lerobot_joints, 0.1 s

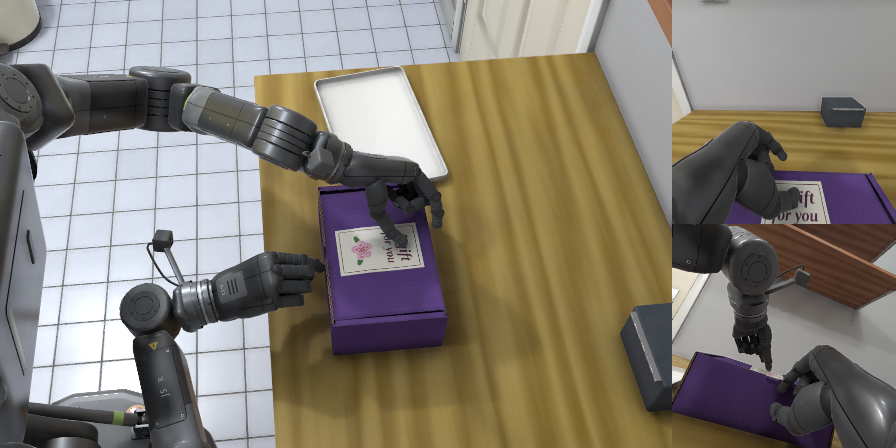R joints 48 6 -94 109 -59 -94 98, 428 109 61, 84 26 -48, 53 -16 83, 6, tips 15 31 124, 15 61 125, 7 44 74, -10 41 66, -22 39 59. L joints 46 41 -39 118 22 -63 82, 579 136 101, 38 -54 -75, -92 -33 -23, 23, tips 14 -21 124, 15 -75 125, 6 -44 74, -10 -40 66, -21 -39 59. Torso joints 186. Base. Camera 393 -522 1013, 7 60 -80, 99 -11 0
{"right_j1.pos": 47.7, "right_j2.pos": 6.0, "right_j3.pos": -94.3, "right_j4.pos": 108.9, "right_j5.pos": -58.9, "right_j6.pos": -94.2, "right_j7.pos": 97.8, "right_grip.pos": 7, "right_thumb_x.pos": 14.9, "right_thumb_y.pos": 31.3, "right_thumb_z.pos": 124.3, "right_index_x.pos": 15.4, "right_index_y.pos": 61.2, "right_index_z.pos": 125.5, "right_middle_x.pos": 6.6, "right_middle_y.pos": 44.0, "right_middle_z.pos": 74.1, "right_ring_x.pos": -9.8, "right_ring_y.pos": 40.5, "right_ring_z.pos": 66.2, "right_little_x.pos": -21.5, "right_little_y.pos": 38.9, "right_little_z.pos": 59.4, "left_j1.pos": 45.9, "left_j2.pos": 40.9, "left_j3.pos": -38.5, "left_j4.pos": 117.6, "left_j5.pos": 22.5, "left_j6.pos": -62.9, "left_j7.pos": 82.1, "left_grip.pos": 24, "left_thumb_x.pos": 13.6, "left_thumb_y.pos": -21.0, "left_thumb_z.pos": 124.3, "left_index_x.pos": 15.3, "left_index_y.pos": -74.6, "left_index_z.pos": 125.4, "left_middle_x.pos": 6.3, "left_middle_y.pos": -43.7, "left_middle_z.pos": 74.2, "left_ring_x.pos": -9.6, "left_ring_y.pos": -39.8, "left_ring_z.pos": 66.2, "left_little_x.pos": -21.4, "left_little_y.pos": -39.3, "left_little_z.pos": 59.5, "t1.pos": 186.3, "forward.pos": 0.0, "left.pos": 0.0, "turn_left.pos": 0.0}

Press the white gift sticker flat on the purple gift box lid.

{"right_j1.pos": 47.7, "right_j2.pos": 6.1, "right_j3.pos": -94.3, "right_j4.pos": 108.7, "right_j5.pos": -58.8, "right_j6.pos": -93.9, "right_j7.pos": 98.0, "right_grip.pos": 7, "right_thumb_x.pos": 14.8, "right_thumb_y.pos": 31.3, "right_thumb_z.pos": 124.2, "right_index_x.pos": 14.8, "right_index_y.pos": 61.7, "right_index_z.pos": 125.6, "right_middle_x.pos": 6.6, "right_middle_y.pos": 44.0, "right_middle_z.pos": 74.2, "right_ring_x.pos": -9.8, "right_ring_y.pos": 40.6, "right_ring_z.pos": 66.3, "right_little_x.pos": -21.4, "right_little_y.pos": 38.9, "right_little_z.pos": 59.4, "left_j1.pos": 43.1, "left_j2.pos": 42.5, "left_j3.pos": -37.9, "left_j4.pos": 121.9, "left_j5.pos": 20.9, "left_j6.pos": -64.2, "left_j7.pos": 83.6, "left_grip.pos": 26, "left_thumb_x.pos": 6.8, "left_thumb_y.pos": -19.9, "left_thumb_z.pos": 123.3, "left_index_x.pos": 15.3, "left_index_y.pos": -74.6, "left_index_z.pos": 125.3, "left_middle_x.pos": 6.3, "left_middle_y.pos": -43.6, "left_middle_z.pos": 74.7, "left_ring_x.pos": -9.6, "left_ring_y.pos": -39.8, "left_ring_z.pos": 66.3, "left_little_x.pos": -21.3, "left_little_y.pos": -39.4, "left_little_z.pos": 59.6, "t1.pos": 186.1, "forward.pos": -0.3, "left.pos": 0.2, "turn_left.pos": 0.0}
